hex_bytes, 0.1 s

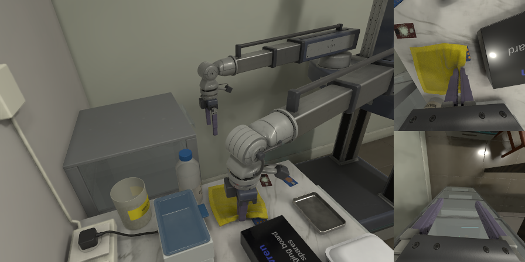R 15 503 852, 0 100 0, 25 0 -97, 80. L 66 502 402, -1 99 13, 11 13 -99, 4. Camera 1267, -5 52 85, 100 9 0

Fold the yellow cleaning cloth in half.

8008008008008008000008018007ED8867FE800EED
